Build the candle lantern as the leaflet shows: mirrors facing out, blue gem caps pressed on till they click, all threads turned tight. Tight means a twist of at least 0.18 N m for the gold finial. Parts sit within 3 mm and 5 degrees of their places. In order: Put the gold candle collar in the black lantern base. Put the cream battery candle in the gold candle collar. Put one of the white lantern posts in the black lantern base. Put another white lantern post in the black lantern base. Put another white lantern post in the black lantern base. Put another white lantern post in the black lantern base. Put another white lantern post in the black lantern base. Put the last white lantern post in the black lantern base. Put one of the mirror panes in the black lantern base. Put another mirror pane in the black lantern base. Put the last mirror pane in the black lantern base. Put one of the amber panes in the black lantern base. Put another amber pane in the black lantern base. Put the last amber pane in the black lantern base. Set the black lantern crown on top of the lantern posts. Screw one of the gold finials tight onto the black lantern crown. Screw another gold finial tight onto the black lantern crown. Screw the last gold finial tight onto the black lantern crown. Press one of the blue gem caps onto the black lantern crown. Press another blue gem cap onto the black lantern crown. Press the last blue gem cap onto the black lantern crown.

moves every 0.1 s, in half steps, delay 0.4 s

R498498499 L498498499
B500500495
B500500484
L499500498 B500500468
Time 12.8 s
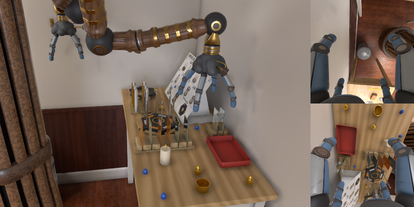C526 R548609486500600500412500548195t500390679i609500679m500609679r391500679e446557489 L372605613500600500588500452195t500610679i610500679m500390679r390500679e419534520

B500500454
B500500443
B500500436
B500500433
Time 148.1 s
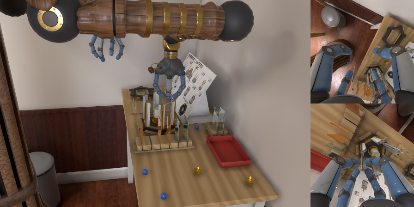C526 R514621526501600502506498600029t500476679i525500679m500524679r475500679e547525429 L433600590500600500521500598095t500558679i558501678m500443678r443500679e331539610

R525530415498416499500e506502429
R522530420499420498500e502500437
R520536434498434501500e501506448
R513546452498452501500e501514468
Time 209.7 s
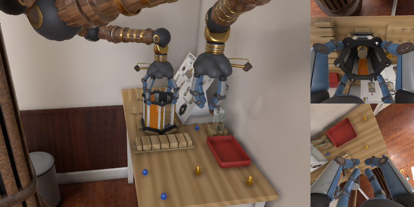C526 R544600455499600500410499456029t500476679i524500679m500524679r476500679e533492358 L503634539500600500419500558152t500587679i585499679m501415679r414503679e414568593

L496472501t500502500
L498450499i501501500r499499500e509474508
L498444499t500499500r502499500e512472507
L498450501e510476505
L498470501
L496490501
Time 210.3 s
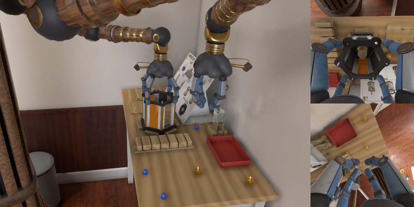C526 R544600455499600500410499456029t500476679i524500679m500524679r476500679e533492358 L503630539500600500419500558160t500591679i590500679m500411679r408501679e415566594

hold
hold
hold
hold
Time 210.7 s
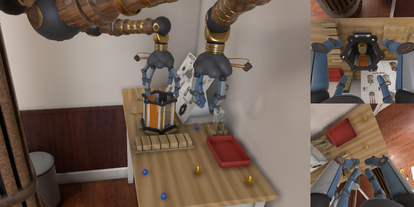C526 R544600455499600500410499456029t500476679i524500679m500524679r476500679e533492358 L503621539500600500419500558160t500590679i590500679m500411679r410500679e416562595

hold
hold
L496500501
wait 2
L498498501
L497488505500492500500t500495500i494500500m500505500r505500500
L498472515500480500500t500489500i488500500m500511500r510500500
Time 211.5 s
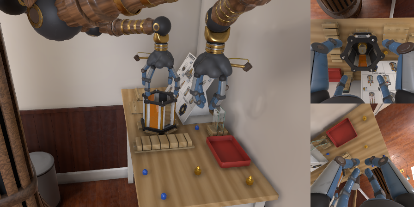C526 R544600455499600500410499456029t500476679i524500679m500524679r476500679e533492358 L503622539500600500419500558160t500590679i590500679m500411679r410500679e416562595

L500462529499460498500t500489500i487500500m500512500r511500500e497478511
L503458545499436498500t500492500i487500500m500512500r511500500e494456521
L504458557498420501500t500495500i488500500m500512500r511500500e491466517
L504464563498412501500t500496500i488500500m500512500r511500500e488488510
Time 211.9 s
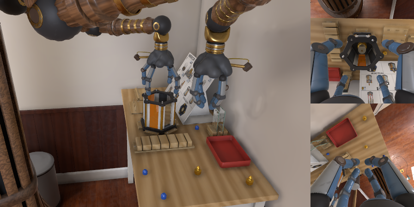C526 R544600455499600500410499456029t500476679i524500679m500524679r476500679e533492358 L503619541500600500414500552151t500585679i585500679m500415679r414500679e416562595

L502470564500410500500t500495500i488500500m500512500r512500500e488476514
L504470563500410500500t500493500i488500500m500512500r512500500e489462518
L505470565500408500500t500490500i488500500m500512500r512500500e491478511
L502472564500408500500t500489500i488500500m500512500r512500500e491466513
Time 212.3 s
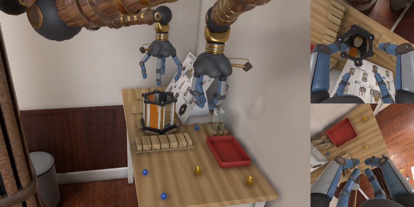C526 R544600455499600500410500456029t500476679i524500679m500524679r476500679e533492358 L505610553500600500400500496127t500576679i570500679m500430679r428500679e413556599

L502472564500408500500t500488500i488500500m500512500r513500500e491462513
L505472565500408500500t500488500i488500500m500512500r513500500e494478508
L503482560502418499500t500487500i488500500m500512500r513500500e497494503
L501496546502436499500t500487500i488500500m500513500r513500500e498502501
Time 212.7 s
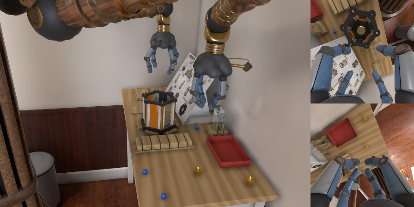C526 R544600455499600500410500456029t500476679i524500679m500524679r476500679e533492358 L506604567500600500428500431103t500566679i556500679m500443679r442500679e409548603

L500520529502458499500t500487500i488500500m500513500r513500500
L498554515500480500500t500487500i488500500m500513500r513500500
L497576505499494498500t500487500i495500500m500506500r507500500
L498584501501498498500t500488499i495500499m500505499r506500499e495544489
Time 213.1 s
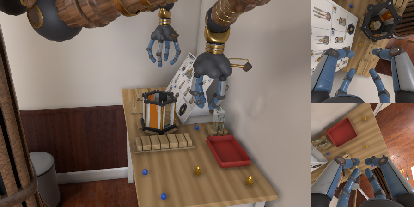C526 R544600455499600500410500456029t500476679i524500679m500524679r476500679e533492358 L508601580500600500482500402073t500550679i542500679m500458679r457500679e408545605

L498584499t500496498i493500498m500507497r507500497e499540488
L496584499t500498500i498500500m500502500r502500500e499540488
L496584499t500497499i497500499m500503499r504500499e498540486
L496584501t500492497i492500496m500508496r509500496e499542484
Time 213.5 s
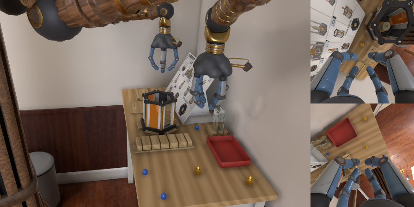C526 R544600455499600500410500456029t500476679i524500679m500524679r476500679e533492358 L508616582500600500492500400046t500534679i532500679m500468679r468500679e406554603

L498584501t500499500i501500500m500499500r499500500e501554477
L498584501t500499500i499500500m500502500r501500500
L496582499t500497499i495500498m500505498r505500498
L498576499t500501501i503500502m500496502r496500502
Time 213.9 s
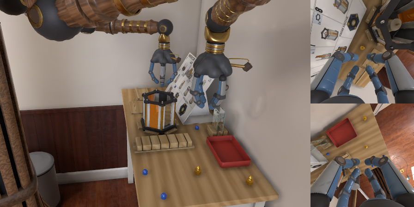C526 R544600455500600500410500456029t500476679i524500679m500524679r476500679e533492358 L508635581499600500492500400036t500529678i527500677m500473677r474500677e405563600

L498556499m500495502r495500502
L496528499
L496510501e504498499
Le506494500
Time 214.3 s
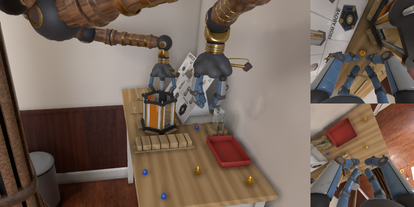C526 R544600455499600500410500456029t500476679i524500679m500524679r476500679e533492358 L508654582500600500492500400030t500527677i523500676m500477676r477500676e405574595

hold
hold
L498512501
L498526499
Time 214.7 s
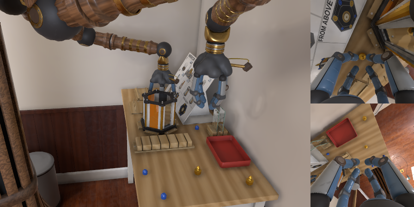C526 R544600455499600500410500456029t500476679i524500679m500524679r476500679e533492358 L508659581500600500492500400039t500530679i529500679m500471679r471500679e405575594

L498536499
L498538499
L498534499
L496526501500500500500
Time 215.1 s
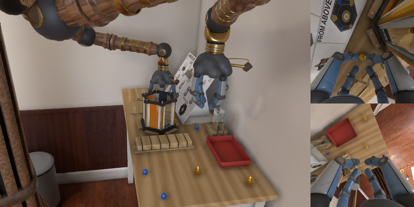C526 R544600455499600500410500456029t500476679i524500679m500524679r476500679e533492358 L508661581500600500492500400039t500530679i529500679m500471679r470500679e405576593

hold
L498502499
hold
hold
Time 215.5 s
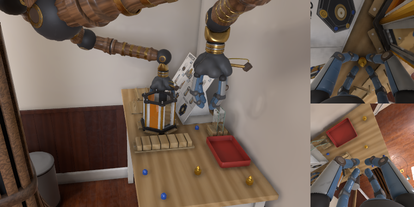C526 R544600455499600500410500456029t500476679i524500679m500524679r476500679e533492358 L508669581500600500492500400039t500530679i529500679m500471679r470500679e406580591

Lt500495500i495500500m500505500r505500500
L498500501
Li495500500m500505500r505500500
Lt500495500i494500500m500505500r506500500
Li495500500m500505500r505500500
Lt500495500i494500500m500505500r506500500
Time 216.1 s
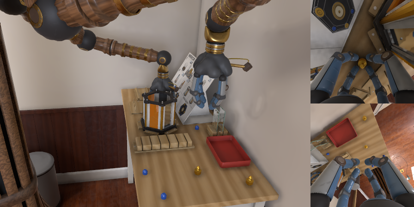C526 R544600455499600500410499456029t500476679i524500679m500524679r476500679e533492358 L508670581500600500492500400036t500527679i527500679m500472679r472500679e406580591

Lt500495500i494500500m500506500r501500500
Lt500498499i495500498m500504498r505500498
Lt500493496i488500493m500511494r512500493
Lt500489493i482500489m500518489r520500489
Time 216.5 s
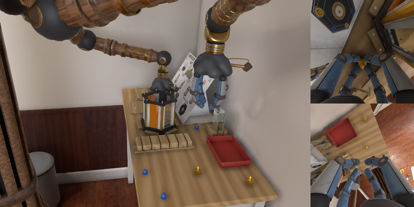C526 R544600455499600500410499456029t500476679i524500679m500524679r476500679e533492358 L508670581500600500492500400025t500522679i522500679m500478679r478500680e406580591

L498488499t500487493i481500488m501519489r521499488e506490505
L498466499t500488493i482501489e505482511
L498438501e502476514
L498412501e501466518
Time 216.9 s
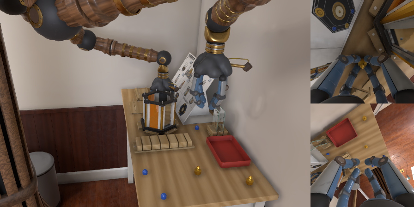C526 R544600455499600500410499456029t500476679i524500679m500524679r476500679e533492358 L508670581500600500492500400021t500521679i519500679m499480679r479501679e406580591

L496400501t500489494e504460520
L498396501e506454521
L500402492498496501500e513460515
L503412482498488501500e517468508
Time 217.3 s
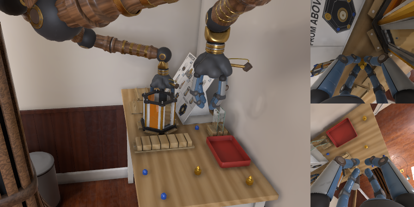C526 R544600455499600500410499456029t500476679i524500679m500524679r476500679e533492358 L508660581500600500492500400020t500520678i519499678m499480678r479501679e405575595

L511426459499470502500e530480495
L521440429501446502500e547494482
L529448408500430500500e558504470
L531452401500426500500e562506463
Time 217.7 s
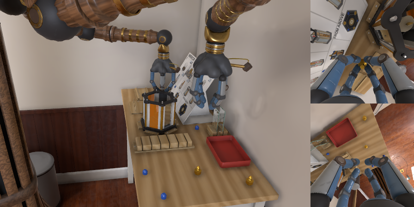C526 R544600455499600500410499456029t500476679i524500679m500524679r476500679e533492358 L508638580501600500494500400020t500520678i519499678m499480678r479501679e405566599

L524468413500436500500e556510463
L517496437500452500500e538516468
L508512464498470501500
L502512485i483502490m502518490r520498489
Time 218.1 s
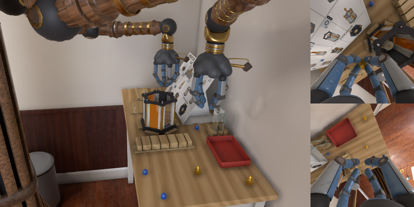C526 R544600455499600500410499456029t500476679i524500679m500524679r476500679e533492358 L514625564500600500537500407020t500520678i519499678m499480678r479501679e416566593

L498508499499498498500
hold
hold
hold
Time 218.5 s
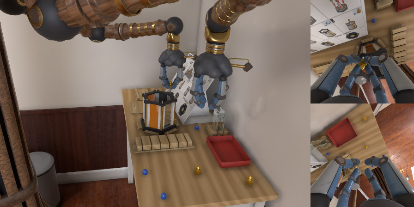C526 R544600455499600500410499456029t500476679i524500679m500524679r476500679e533492359 L518624551499600500564500423020t500520678i519499678m499480678r479501679e421569588

L498500501
L499504502498502501500
L496508501
L496512501
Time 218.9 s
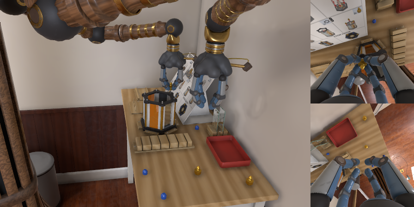C526 R544600455499600500410500456029t500476679i524500679m500524679r476500679e533492358 L518625551500600500565500424020t500520678i519500678m500480678r480500679e421570588

L496516501
L496514501
L498508499
hold
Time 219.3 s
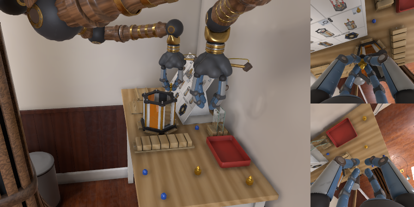C526 R544600455499600500410499456029t500476679i524500679m500524679r476500679e533492358 L518627551500600499564499423020t500520678i519500678m500480678r480500679e421571588

hold
L498502501500510500500
L498500501500526500500
L498500499500548500500e507478508
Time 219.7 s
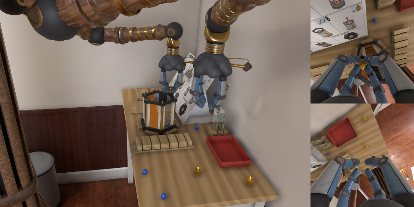C526 R544600455499600500410500456029t500476679i524500679m500524679r476500679e533492358 L518629552500600499564500423020t500520678i519500678m500480678r480500679e420572587

L498502499499568498500
L498500499499584498500
L498500499500592500500e507470510
L498502499500596500500
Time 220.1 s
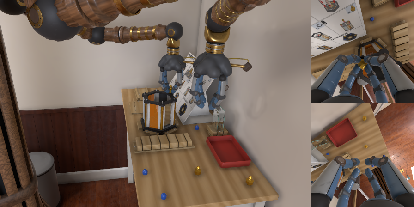C526 R544600455499600500410499456029t500476679i524500679m500524679r476500679e533492358 L518629552499600499547500412019t500520678i519500678m500480678r480500679e421569589

L498500499499596498500e507472508
L498500499499594498500
L498502499499594498500e506474507
L498500499498596501500
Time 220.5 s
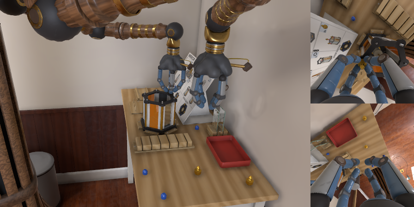C526 R544600455499600500410499456029t500476679i524500679m500524679r476500679e533492358 L518629551499600500480500402019t500520678i519499678m500480678r480500679e422563591

L498500499498596501500
L497500497499594498500e506478505
L497500497499594498500
L498500499500596500500e507480502
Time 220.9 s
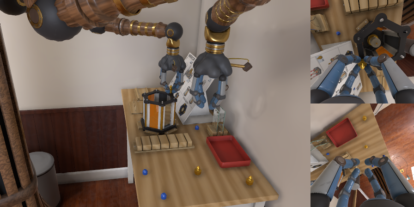C526 R544600455499600500410500456029t500476679i524500679m500524679r476500679e533492358 L518629551499600500419500441019t500520678i519500678m500481678r480500679e422557593

L496500499500596500500t499489494i483503491r519497489
L496500499500594500500e507480502
L496500499498594501500
L496500499498594501500e506482500
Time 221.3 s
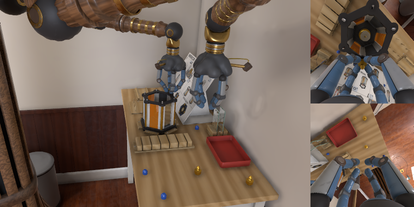C526 R544600455499600500410499456029t500476679i524500679m500524679r476500679e533492358 L517629551500600500401500511019t500520678i519500678m499481678r480500679e423552595

L496500499499592498500
L496502499499592498500e506486500
L496500499500592500500
L496500499500590500500
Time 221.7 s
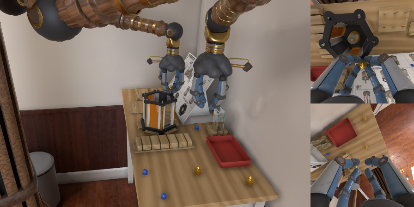C526 R544600455499600500410499456029t500476679i524500679m500524679r476500679e533492358 L517629551500600500434500575019t500520678i519500679m500481678r480500678e423547596

L498502499500590500500e508488498
L496500499500592500500
L496500501500592500500e506488498
L498502501499590498500
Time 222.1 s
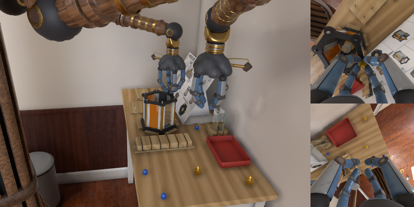C526 R544600455499600500410499456029t500476679i524500679m500524679r476500679e533492358 L517629552500600500499500600019t500520678i519500679m500481678r480500678e424544596

L498500501499590498500e506490498
L498500501500590500500
L498500501500590500500e509494495
L498500501500592500500
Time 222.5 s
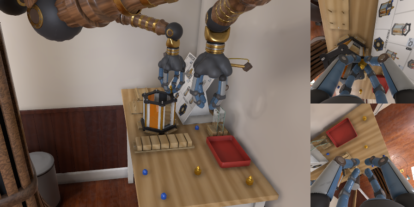C526 R544600455499600500410500456029t500476679i524500679m500524679r476500679e533492358 L517629552500600500564500577019t500520678i519500679m500481678r480500678e424541596

L498500501499592498500t499489494i482501490r519499490e504492499
L498500501499590498500
L498500501500566500500
L498500501500528500500
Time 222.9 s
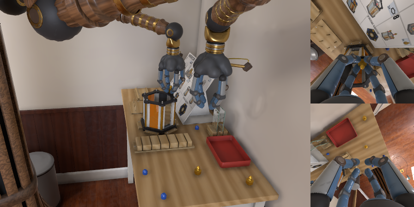C526 R544600455499600500410499456029t500476679i524500679m500524679r476500679e533492358 L517629552499600500599501516019t500520678i519500679m500481678r480500678e425539596

hold
hold
Lt499492496i488501494m500513493r514499493
L498502499500496500500t500498499i496500498m500504498r504500498
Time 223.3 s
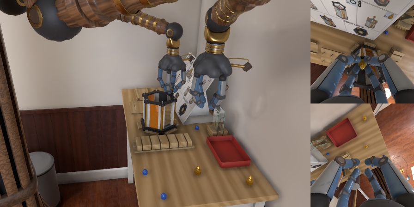C526 R544600455499600500410500456029t500476679i524500679m500524679r476500679e533492358 L517629552499600500595500469019t500520678i519500679m500481678r480500679e426537596

L498502499500492500500t500501500i501500500m500499500r499500500
L498500501500486500500t500502500i501500500m500499500r499500500e505500496
L498500499500470500500t500502500i502500500m500499500r498500500
L498498499500452500500t500502500i502500500m500498500r498500500
L498496499499434498500t500505500i506500500m500495500r495500500e503510497
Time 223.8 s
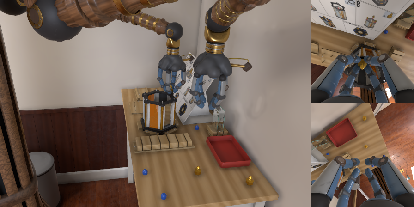C526 R544600455499600500410500456029t500476679i524500679m500524679r476500679e533492358 L517629552500600500596500471022t500521678i520500679m500479679r479500679e426537596

L498496499499418498500i506500499m499495499
L496496499500410500500i504500500e501508498
L496496501500410500500m500498500
L498496501500410500500e501508498
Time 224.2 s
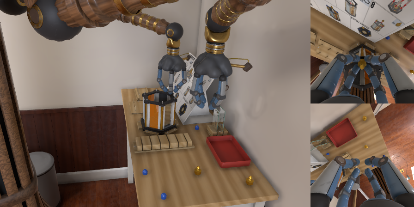C526 R544600455499600500410499456029t500476679i524500679m500524679r476500679e533492358 L518629552500600500600500506028t500524678i524500679m501476679r476500679e425538596

L496498499500408500500
L496498501500406500500
L498500501500406500500e503516495
L498500501500406500500
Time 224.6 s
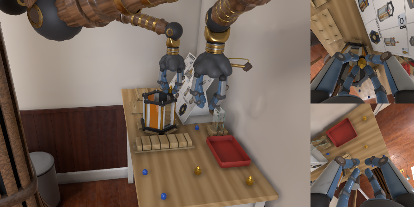C526 R544600455499600500410499456029t500476679i524500679m500524679r476500679e533492358 L518629551500600500573500569035t500527678i528500679m500473678r473500679e425540596

L498498501500406500500e503514495
L496498499500406500500
L496498499500408500500
L496500501500408500500e501516496
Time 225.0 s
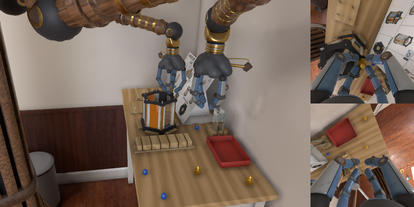C526 R544600455499600500410500456029t500476679i524500679m500524679r476500679e533492358 L518629551500600500508500600035t500527678i528500679m500472679r473500679e424543596

L498498501500406500500
L498498501500406500500
L498500499498406501500e502520493
L498500501500406500500
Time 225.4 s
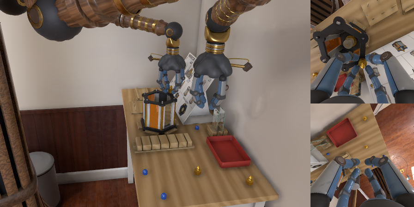C526 R544600455499600500410499456029t500476679i524500679m500524679r476500679e533492358 L517629551500600500439500580035t500527678i528500679m500472679r473500679e423547596

L496498501500406500500
L496498499499406498500e500520494
L496498501500406500500
L498498501500408500500
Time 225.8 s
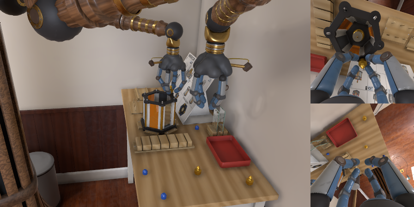C526 R544600455499600500410499456029t500476679i524500679m500524679r476500679e533492358 L518629551500600500402500518035t500527678i528500679m500472679r473500679e423551595

L498500499500408500500e501526489
L496500499500406500500
L498498501499406498500e501526489
L496498501500406500500
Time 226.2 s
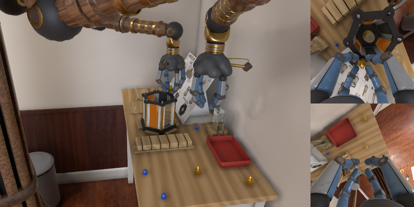C526 R544600455499600500410500456029t500476679i524500679m500524679r476500679e533492358 L518629551500600500415500448035t500527678i528500679m500472679r473500679e422556594

L496498499500406500500e503522489
L498500501502406499500
L498498501500406500500
L496500499500404500500e500530485
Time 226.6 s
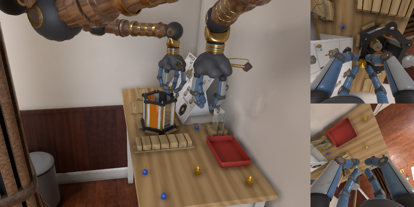C526 R544600455499600500410500456029t500476679i524500679m500524679r476500679e533492358 L517629551500600500472499404035t500527678i528500679m500472679r473500679e421562592

L496500499502410499500
L498498501502446499500
L498500501500482500500
L496498501
